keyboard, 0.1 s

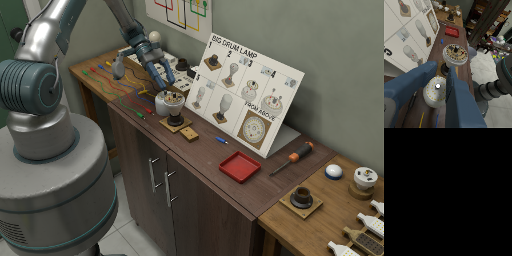R -130 740 1202, 49 56 -67, -81 -1 -59, 25. Base. Camera 863, -2 62 79, 100 4 0

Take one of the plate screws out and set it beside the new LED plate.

> r13 s14 k3 l3 z33
